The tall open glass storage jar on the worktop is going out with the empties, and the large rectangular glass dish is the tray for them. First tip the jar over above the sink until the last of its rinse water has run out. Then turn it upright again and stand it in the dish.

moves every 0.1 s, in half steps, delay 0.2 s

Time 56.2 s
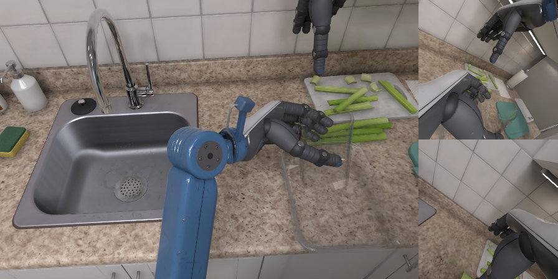C549 R551594403501600499496501600136t521485675i530648677m506649678r482650673l460647646e660555346 L558618348592535481484489402090t520489677i530379678m506376678r482378673l461381655e475666246

L530562481514508515500e498502476
L515552486509506512500e495500481
L508536491505504508500
L503516495
hold
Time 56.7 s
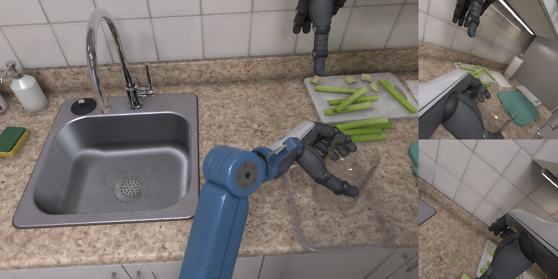C549 R551594403501600499496501600136t521485675i530648677m506649678r482650673l460647646e660555346 L566632344585548480477499403090t520489677i529380678m506376678r482378673l461381655e475667239

hold
L501496498502500501500
hold
hold
hold
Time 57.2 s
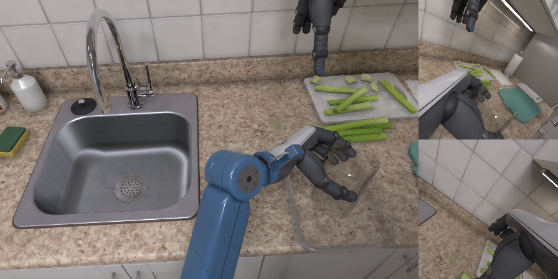C549 R551594403501600499496501600136t521485675i530648677m506649678r482650673l460647646e660555346 L566634344585549480477500403090t520489677i530380678m506376678r482378673l461381655e475667239

hold
L499498497
hold
hold
L499496497
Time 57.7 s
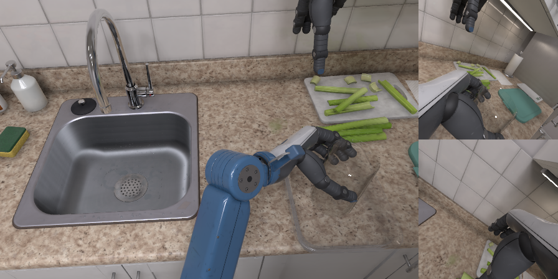C549 R551594403501600499496501600136t521485675i530648677m506649678r482650673l460647646e660555346 L566634344585549480477500403090t520489677i529380678m506376678r482378673l461381655e475667239

hold
hold
hold
hold
hold
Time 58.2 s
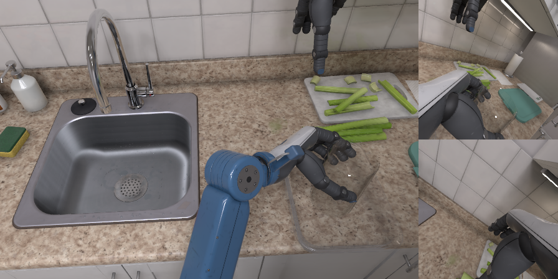C549 R551594403501600499496501600136t521485675i530648677m506649678r482650673l460647646e660555346 L566634344585549480477500403090t520489677i529380678m506376678r482378673l461381655e475667239

hold
hold
L499500497
L499506497
L501508498
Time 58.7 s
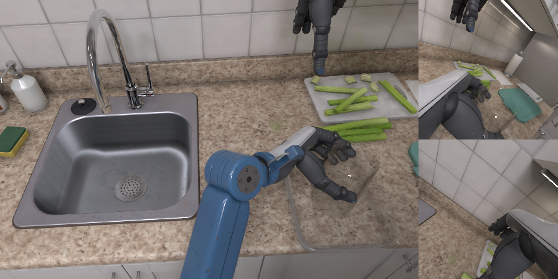C549 R551594403501600499496501600136t521485675i530648677m506649678r482650673l460647646e660555346 L566634344585549480477500403090t520489677i530380678m506376678r482378673l461381655e475667239

L501508498
L501508498
L499510497
L499508497
L501508498
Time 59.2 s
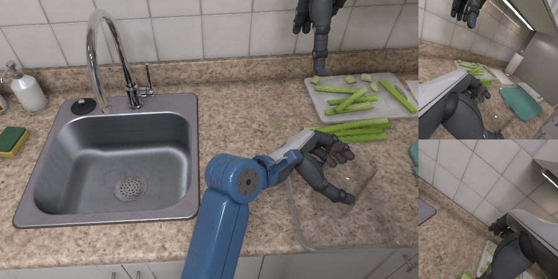C549 R551594403501600499496501600136t521485675i530648677m506649678r482650673l460647646e660555346 L566637344585549480477500403090t520489677i530380678m506376678r482378673l461381655e475667237

L501508498
L501496498
hold
hold
hold
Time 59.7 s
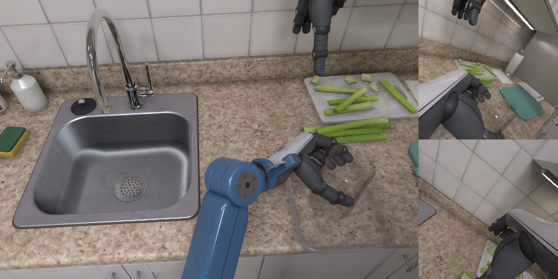C549 R551594403501600499496501600136t521485675i530648677m506649678r482650673l460647646e660555346 L566638344585549480477500403090t521489677i530380678m506377678r482378673l461381655e475667236

hold
hold
Lt500471498
L499500497
L499504497
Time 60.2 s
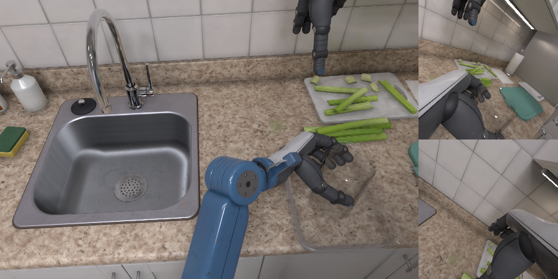C549 R551594403501600499496501600136t521485675i530648677m506649678r482650673l460647646e660555346 L566638344585549480477500403090t521489677i530380678m506377678r482378673l461381655e475667236

L501496498
hold
hold
hold
hold
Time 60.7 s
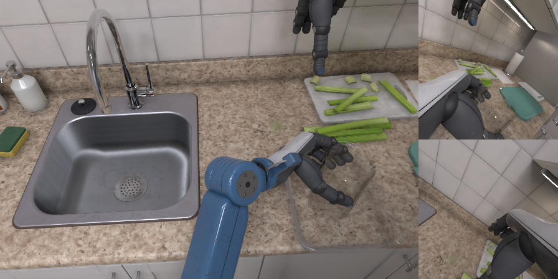C549 R551594403501600499496501600136t521485675i530648677m506649678r482650673l460647646e660555346 L566638344585549480477500403090t520489677i530380678m506377678r482378673l461381655e475667236

hold
hold
L500500496
L499504497
L501510498
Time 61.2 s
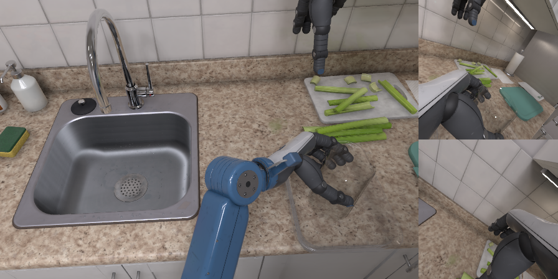C549 R551594403501600499496501600136t521485675i530648677m506649678r482650673l460647646e660555346 L566638344585549480477500403090t520489677i530380678m506377678r482378673l461381655e474667236

L501496498
hold
hold
hold
hold
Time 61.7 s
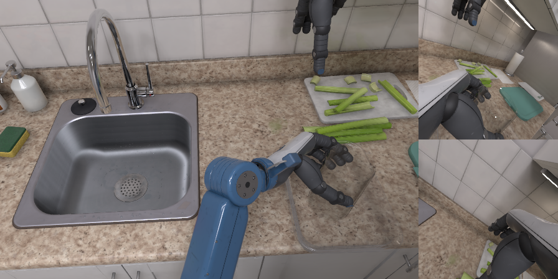C549 R551594404501600499496501600136t521485675i530648677m506649678r482650673l460647646e660555346 L565638344585549480477500403090t521490677i530380678m506377678r482378673l461381655e474667236

hold
Lt500485500i500508500m500505500r500502500
L501498498t501500500i500501500m500501500r500501500
Lt500501500i500499500m500499500r500499500l500499500
L499498497
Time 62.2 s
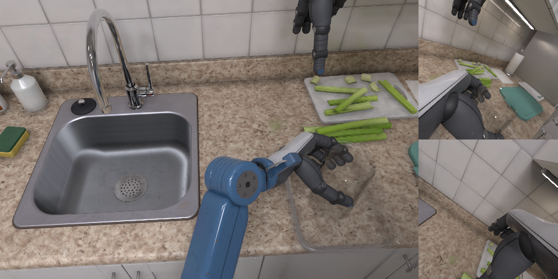C549 R551594403501600499496501600136t521485675i530648677m506649678r482650673l460647646e660555346 L565638344585549480477500403091t520490677i530380678m506376678r482378673l461381655e474667236

Lt500499500i500499500m500499500r500498500l500498500
Lt500499500i500499500m500499500r500498500l500498500
Lt500504500i500494500m500495500r500495500l500495500
L498498499t500508500i500490500m500492500r500491500l500490498
L490496501t501511500i500489500m500490500r500489500l500486496
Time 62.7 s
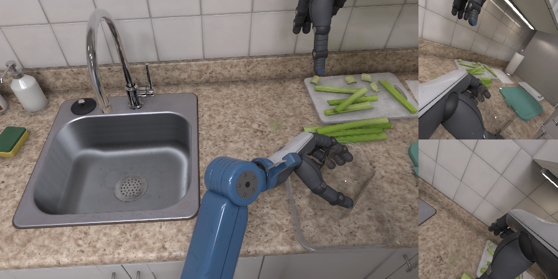C549 R551594403501600499496501600136t521485675i530648677m506649678r482650673l460647646e660555346 L565638344585549480477500403095t520493677i530377678m506374678r482376673l460378655e474667236

L478494505t501510500i500489500m500490500r500489500l500486495
L463486508t501509500i500491500m500490499r500489500l500489496
L450478509t500509499m500490499r500490500l500492496
L436462513t500509499i500492499m500490500r500490500l500493496
L431448514501500503500i500492499e458482538
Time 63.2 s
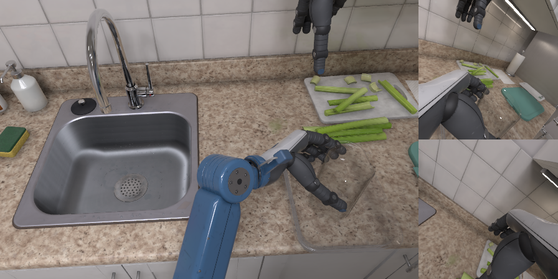C549 R551594403501600499496501600136t521485675i530648677m506649678r482650673l460647646e660555346 L559636345585549480477500403127t521508677i530360678m505359678r482358673l460359649e469665238

L428436515
L431428514500500500500
L440432510
L451442508499498497500
L465454504
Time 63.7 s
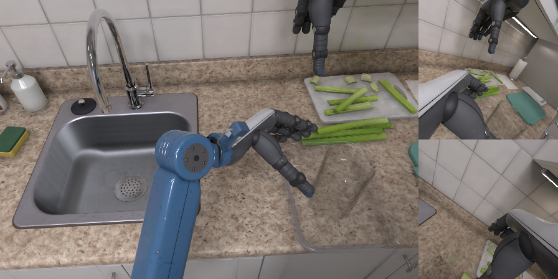C549 R551594403501600499496501600136t521485675i530648677m506649678r482650673l460647646e660555346 L540621350585550481478500402136t521515675i530352677m505351678r482351673l461356648e457659247

L476466502
L488480500
L498492499
hold
hold
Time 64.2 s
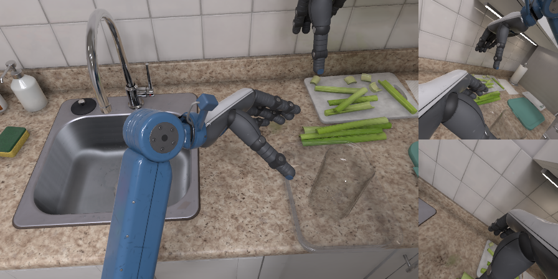C549 R551594403501600499496501600136t521485675i530648677m506649678r482650673l460647646e660555346 L533612351585549482479500402136t521515675i530353677m505351678r482351673l461356648e452656250

hold
hold
hold
L504498498
hold
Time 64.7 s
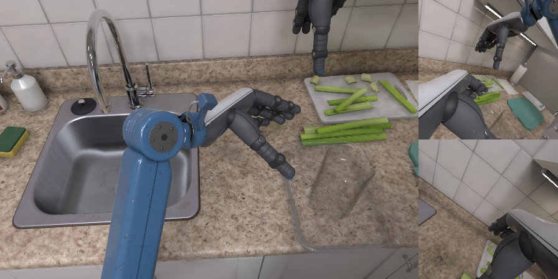C549 R551594403501600499496501600136t521485675i530648677m506649678r482650673l460647646e660555346 L533612351585549481479500402136t521515675i530353677m505351678r482351673l461356648e452657250

hold
hold
hold
hold
hold
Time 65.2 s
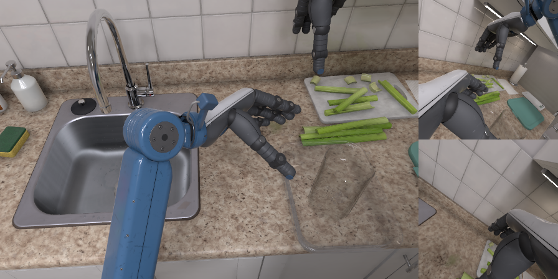C549 R551594403501600499496501600136t521485675i530648677m506649678r482650673l460647646e660555346 L533612351585549481479500402136t521515675i530353677m505351678r482351673l461356648e452657250

hold
hold
hold
hold
hold
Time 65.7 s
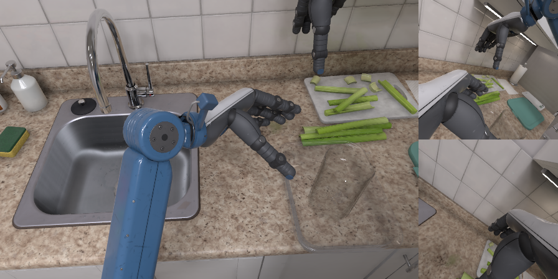C549 R551594403501600499496501600136t521485675i530648677m506649678r482650673l460647646e660555346 L533612351585549481479500402136t521515675i530353677m505351678r482351673l461356648e452657250

hold
hold
hold
hold
hold
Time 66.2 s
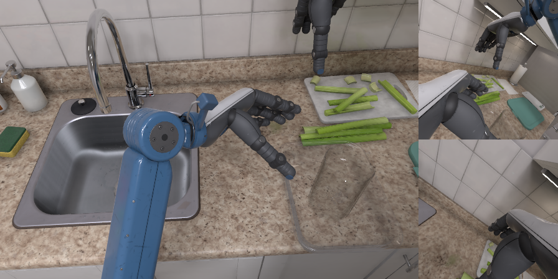C549 R551594403501600499496501600136t521485675i530648677m506649678r482650673l460647646e660555346 L533612351585549481479500402136t521515675i530353677m505351678r482351673l461356648e452657250

done
